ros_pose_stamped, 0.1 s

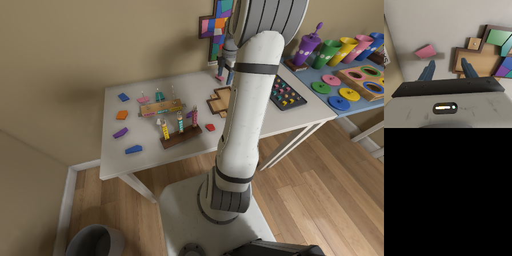R 548 -220 53, 0 0 -100, -99 -17 0, 65. Camera -8 128 527, 54 -18 -82, -31 -95 0
pose: {position: {x: 0.5478, y: -0.2204, z: 0.0534}, orientation: {x: -0.764, y: 0.645, z: 0.000, w: 0.001}}
gripper: {position: 0.0650}

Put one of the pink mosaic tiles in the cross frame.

pose: {position: {x: 0.5806, y: -0.2268, z: 0.0517}, orientation: {x: -0.864, y: 0.503, z: -0.002, w: 0.002}}
